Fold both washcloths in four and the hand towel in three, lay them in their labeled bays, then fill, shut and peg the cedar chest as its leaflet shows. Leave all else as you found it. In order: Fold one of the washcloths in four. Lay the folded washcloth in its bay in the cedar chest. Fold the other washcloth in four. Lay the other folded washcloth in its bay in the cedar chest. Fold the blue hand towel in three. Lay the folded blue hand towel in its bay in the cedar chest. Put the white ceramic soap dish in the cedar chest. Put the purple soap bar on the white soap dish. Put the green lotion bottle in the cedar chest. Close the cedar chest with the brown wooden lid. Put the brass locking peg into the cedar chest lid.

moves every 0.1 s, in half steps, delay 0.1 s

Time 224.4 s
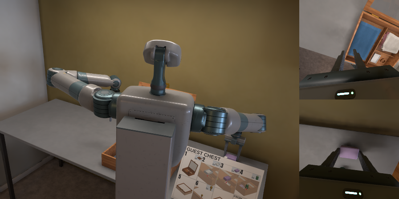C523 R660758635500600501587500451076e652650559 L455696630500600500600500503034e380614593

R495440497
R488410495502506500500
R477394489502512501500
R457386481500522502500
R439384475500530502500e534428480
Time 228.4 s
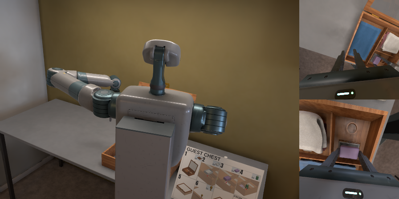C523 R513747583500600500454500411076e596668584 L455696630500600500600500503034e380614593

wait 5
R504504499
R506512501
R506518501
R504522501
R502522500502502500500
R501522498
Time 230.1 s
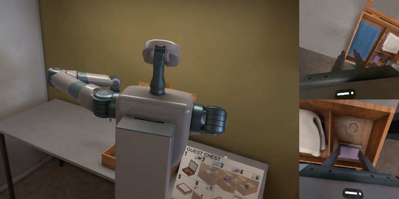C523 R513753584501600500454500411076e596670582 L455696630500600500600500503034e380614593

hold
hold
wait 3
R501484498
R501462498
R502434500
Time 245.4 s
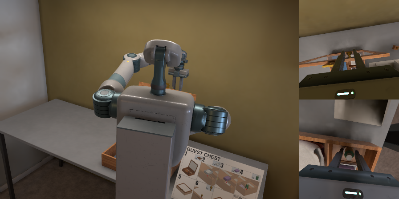C523 R534754573500600500454500411049e612658584 L557655669503600508589501454034e480595623

Le508498498
L499498496500500500495
hold
L499498496502500500495
hold
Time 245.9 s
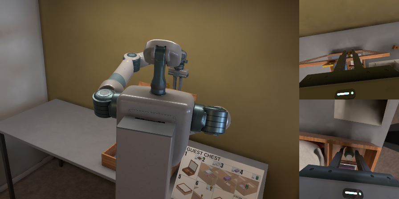C523 R534754573500600500454500411049e612658584 L557655669504600508589500454024e480594622

L500498498500500500495
hold
hold
hold
hold
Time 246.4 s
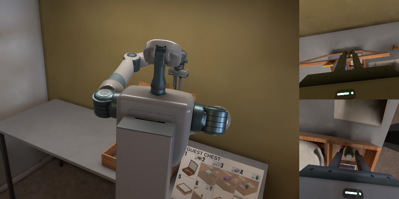C523 R534753573500600500454500411049e612658584 L557655669503600508589500454022e480594622

R500496500
R500474500
R500448498
R500422498
R502406500e509436520
R511390504e517420521
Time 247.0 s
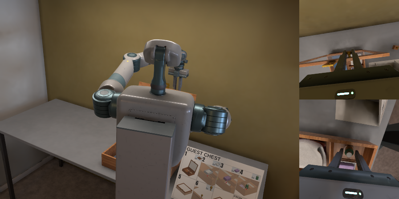C523 R534747573500600500454500411049e613654585 L557655669503600508589500454022e480594622

R529382510500500498500e532408515
R561394523497500495500e560404500
R593416536496500493500e582406483
R615438545494500491500
R628450546493500489500
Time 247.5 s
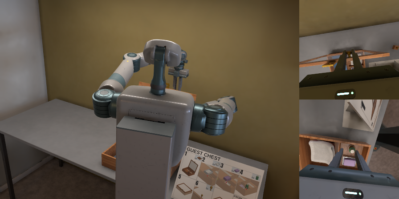C523 R542726576502600499454500411049e621637587 L557655669503600508589500454022e480594622

R633460541493500489500
R638466535495500489500 L496496493
R642476526495500489500 L485492471498500500500
R644482519495500489500e595460424 L468484444496500501500
R644488509495500489500e588464422 L452480411493500504500
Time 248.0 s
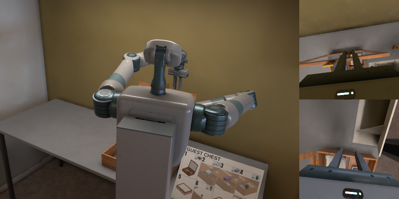C523 R569718585509600495454500411049e642624576 L557655668503600508589501454022e479594623

R645492505495500489500e584468419 L441480389489500505500
R644496501495500489500e575474419 L434486378487500507500e429486502
R646498500495502489500e569478418 L434492376487500507500e428488501
R646498500495502489500e563482417 L434502378487500507500e430492500
R648502500495500489500e557486419 L434510378487500505500e436500501
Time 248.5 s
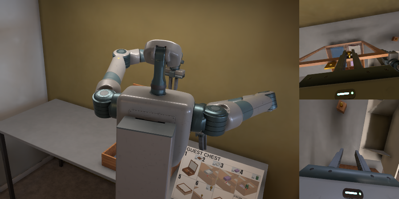C523 R599717586515599492454500411049e659618558 L546652648501600503589501454022e463590624

R647510494495500489500e550494423 L434518376487500505500e438504500
R643518487495500489500e545500428 L434526378487500505500
R639528479495500489500e539504431 L435534380487500507500
R635540472495500489500 L437542381487502507500
R632550467495500489500 L438550385487500507500
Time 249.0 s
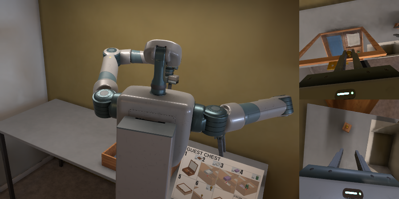C523 R629720585522597488453500412049e670616542 L533655623497600496589500454022e450590623

R626558460495500489500 L441558389487500507500
R619566457495500489500 L442566393487500505500
R609572458495500489500e516544453 L445572396487500505500
R585578468 L446580402487500505500
R555578479 L449584405487500507500
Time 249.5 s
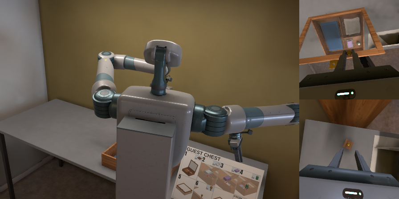C523 R655732578528595485453500412049e676622529 L522667601493599488589500454022e443596624

R526558490 L450592411487500507500
L454596416489500507500
L457602424489500505500e497572505
R498500499 L461606429489500505500
L464610436489500507500
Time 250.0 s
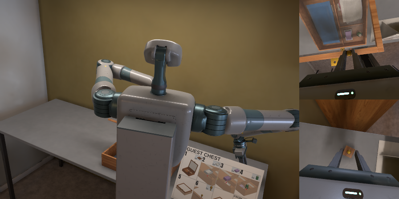C523 R662743575530594484453500412049e676628528 L512686583489597480589500454022e441609625

L468610444489500507500
L472602453491500506500
L477592462491500504500
L481582470493500504500
L484576475493500504500
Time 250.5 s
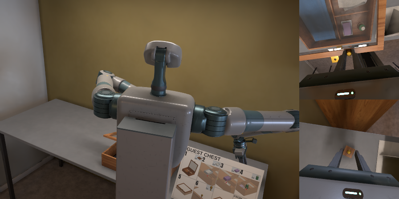C523 R662743575530594484453500412049e676628527 L507708572486595473589500454022e441626625

L487566480
L488556484495502503500
L491546488
L491540490497500503500
L492538492497500503500
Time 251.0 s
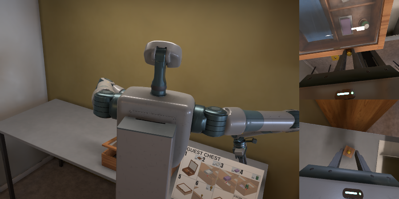C523 R662743575530594484453500412049e676628527 L505721568484594470589500453022e441637624

L492536494497500503500
L492534494
L492534494497500503500e505518495
L492534494
L492534494497500503500
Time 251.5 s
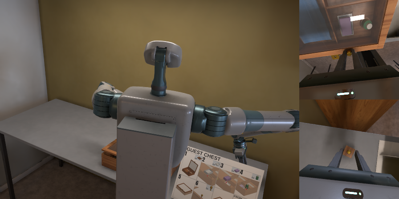C523 R662743575530594484453500412049e676628527 L504729567483593468589500454022e441642623

L493524496
L495514495
hold
hold
hold
hold
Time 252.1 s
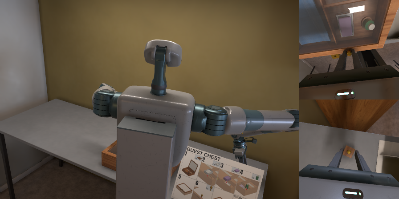C523 R662743575530594484453500412049e676628527 L504733566483593467589500454022e442644622

hold
R495496497
hold
hold
R498496499
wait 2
R500516498500500500496 L495502497498500500522
R499536496
R499552496
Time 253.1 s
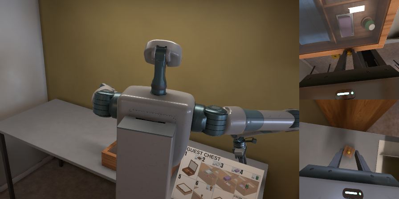C523 R662743575530594484453500412045e676628527 L504733566483593467589500454030e442644622

R499552496 L498496500
R498538499 L500474502
L499450504502500500500
L488430511504500499500
L471426523506500499500
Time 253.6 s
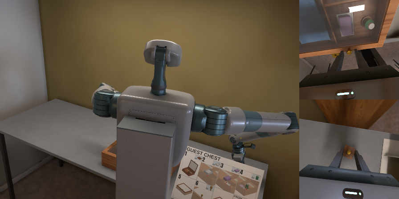C523 R662752575530594484453500412044e674633530 L504730567483593466589500454044e441643622

L445440546509500496500
L421456566513500493500
L404472580517500492500e365444468
L397478586517500492500e360444457
L396482588517502492500
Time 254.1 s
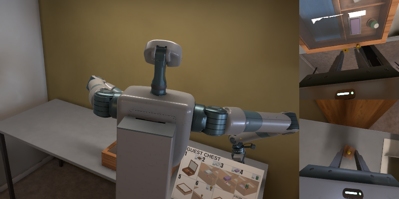C523 R662753575530594484453500412045e674633530 L493719576486595473589500454044e425631621

L395482586517502492500
L396482588519500492500
L396482588519500492500
R500498498 L396482588519500492500
L396482588519500492500
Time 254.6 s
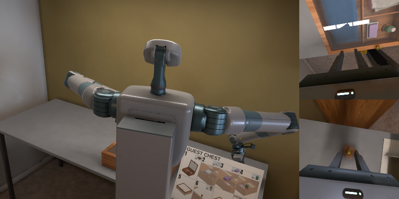C523 R662753575530594484453500412045e674633530 L472715595492598485589500454044e396622607

L396482588519500492500e403474410
L399484586517500494500
L411484575515500494500
L428486560513500495500
L453490538
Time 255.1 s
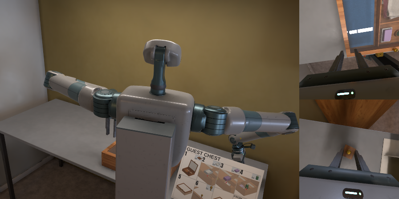C523 R662752575530594484453500412045e674633530 L451712613498600496589500453044e376618589

L476494518506500499500
L491498506
hold
hold
hold
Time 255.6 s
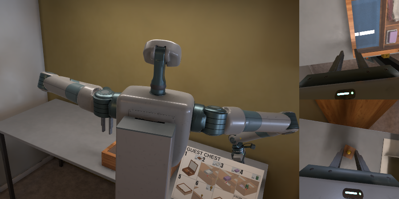C523 R662752575530594484453500412045e674633530 L445711618500600500589500454044e372618583

hold
hold
R501500498
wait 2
R501500498500500500492
hold
R500500498500500500492
hold
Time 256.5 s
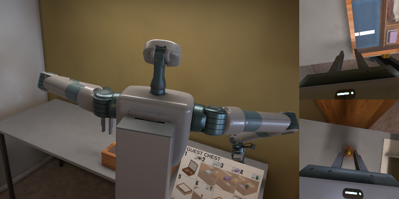C523 R662753575530594484453500412029e674633530 L445711618500600500589500454044e372618583

R500500498500500500492
hold
R500500498500500500492
hold
hold
